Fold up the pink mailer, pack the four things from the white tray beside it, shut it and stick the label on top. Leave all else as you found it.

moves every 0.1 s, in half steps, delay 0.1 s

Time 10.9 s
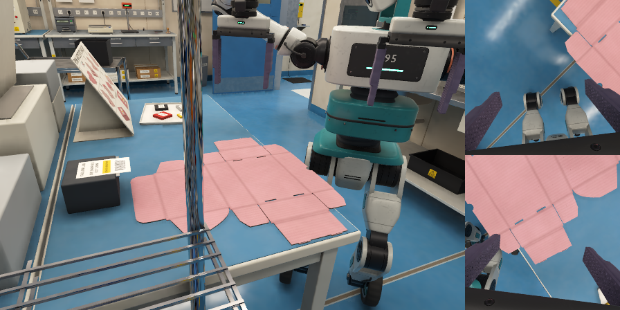C526 R508550470500600500405500532128e497499542 L593546413500600500405500532128e667491424

B509499421
B508500420
B508500419
B508499419
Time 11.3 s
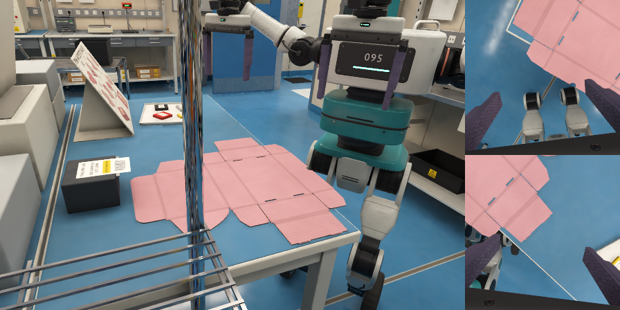C526 R498550496500600500416500554128e505499570 L567547420500600500416500554128e641491413

B509499420
B509499422
B508500424
B507500427
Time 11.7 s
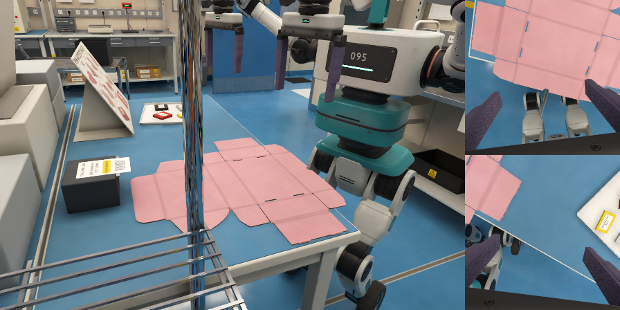C526 R495550525500600500432500573128e520499594 L543546435500600500432500573128e612491410

B507499431
B507499436
B507500441
B506500446
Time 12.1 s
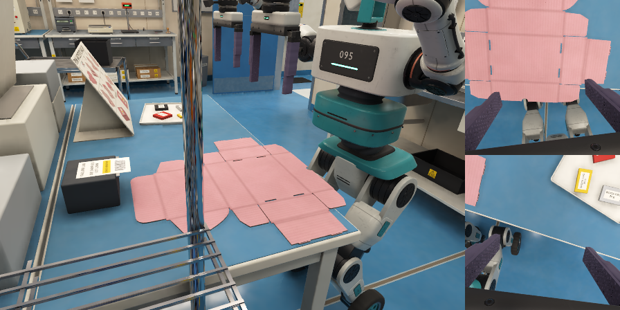C526 R498550550500600500449500586128e537499612 L525546451500600500449500586128e588491412

B505500452
R500500500 B504500458
B503500465
R500500497 L501500498 B503500473
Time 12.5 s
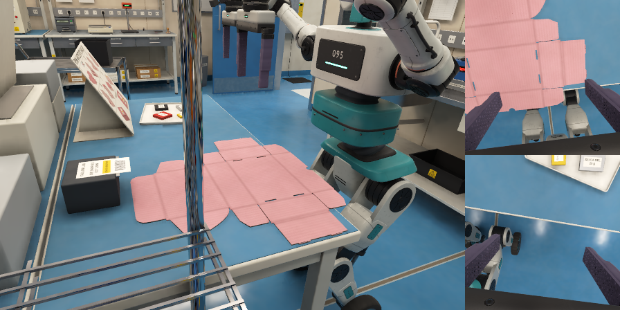C526 R503550567500600500463500593128e552499622 L516546465500600500463500593128e571491417

B502500480
B501500488
L501500498
hold
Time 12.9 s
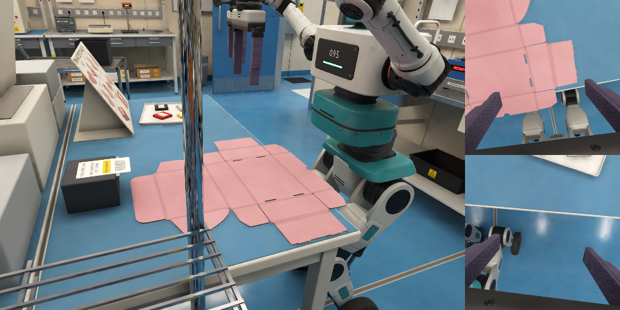C526 R506550574500600500469500595128e558499626 L512547471500600500469500595128e565491419

hold
hold
R500500500
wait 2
E507501
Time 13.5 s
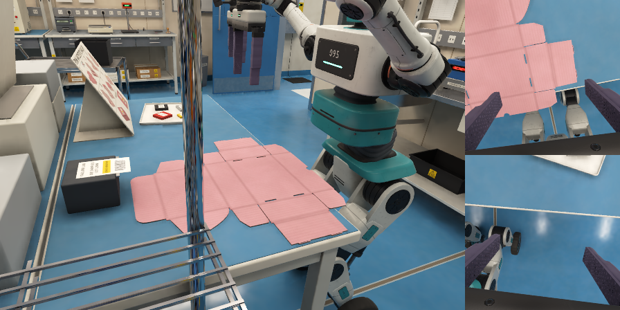C526 R507550573500600500469500595128e558499625 L512546471500600500469500595128e565491419

E526503
E554507
E586512
E614516
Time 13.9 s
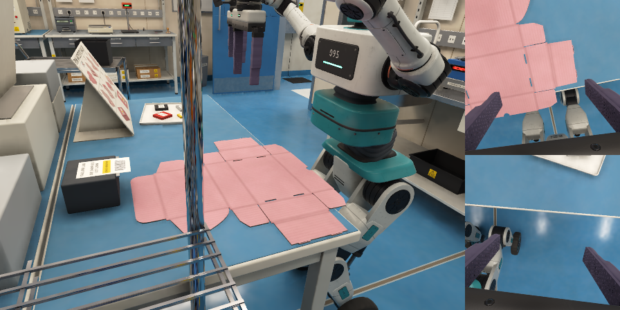C526 R507550573500600500469500595128e558499625 L512546471500600500469500595128e565491419

E636519
E650521
E654522
E648521
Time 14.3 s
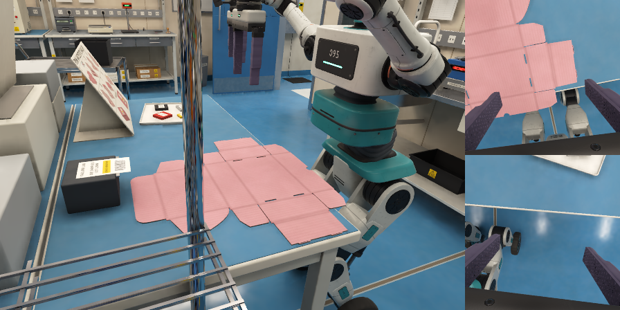C526 R507550573500600500469500595128e558499625 L512546471500600500469500595128e565491419

E633519
E609515
E578511
E545506
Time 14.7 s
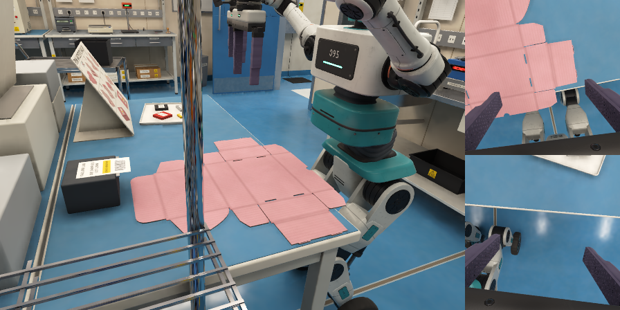C526 R507550573500600500469500595128e558499625 L512546471500600500469500595128e565491419

hold
hold
hold
hold
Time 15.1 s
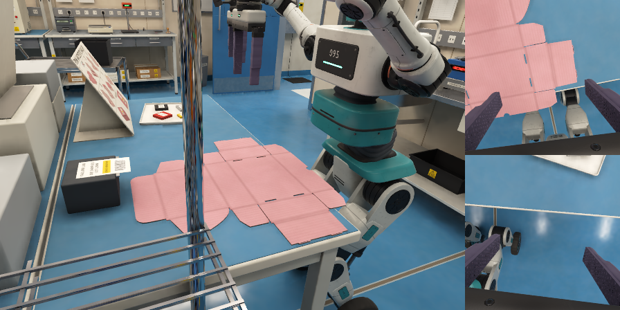C526 R507550573500600500469500595128e558499625 L512546471500600500469500595128e565491419

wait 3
R499500502
R500500504500502500500
R501502507498504499500
R502502510496506500500e511510510
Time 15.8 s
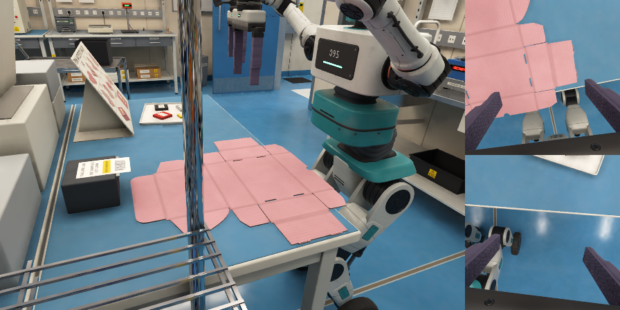C526 R507550574500600500470500595128e559499626 L512547471500600500469500595128e565491419

R502502514496508500500e515510511
R503504517496508500500e514516513
R503506517494510499500e515520516
R505508518492510498500e514526518
